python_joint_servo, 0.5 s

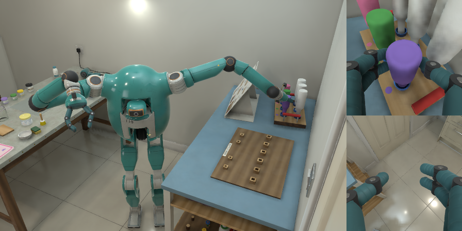R joints 78 71 -21 118 -106 87 -50, 530 -204 349, 72 26 -64, 34 -94 0, 47, tips 0 -32 145, 12 31 147, -12 32 146. L joints 90 123 -130 65 -114 60 18, -9 936 149, -55 65 -53, 77 64 -1, 39, tips 0 28 145, 12 -27 146, -12 -29 146. Torso joints 465. Base. Camera 1615 143 1037, -86 4 -51, 5 100 -1
right.servo_j([1.366, 1.231, -0.374, 2.062, -1.856, 1.526, -0.868])
right.gripper.move(0.047)
right.move_thumb(0.000, -0.032, 0.145)
right.move_index(0.012, 0.031, 0.147)
right.move_middle(-0.012, 0.032, 0.146)
left.servo_j([1.564, 2.148, -2.269, 1.141, -1.992, 1.050, 0.316])
left.gripper.move(0.039)
left.move_thumb(0.000, 0.028, 0.145)
left.move_index(0.012, -0.027, 0.146)
left.move_middle(-0.012, -0.029, 0.146)
torso.move(0.465)
base.move(0.000, 0.000, 0.000)

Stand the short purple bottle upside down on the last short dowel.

right.gripper.move(0.046)
left.servo_j([1.564, 2.151, -2.262, 1.143, -1.990, 1.052, 0.309])
left.gripper.move(0.046)
left.move_thumb(0.000, 0.032, 0.145)
left.move_index(0.012, -0.031, 0.147)
left.move_middle(-0.012, -0.033, 0.146)
